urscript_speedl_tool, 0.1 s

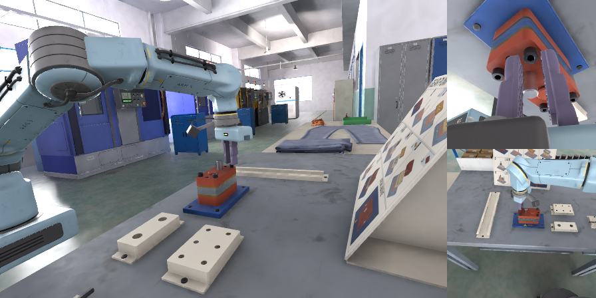R 3 137 607, 0 100 0, 59 0 -80, 17. Camera 237, -1 18 98, 100 8 0

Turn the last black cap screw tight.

speedl(in_tool([-0.011, 0.003, 0.001, 0.00, -0.01, -1.90]), a=5)
rq_move(196)
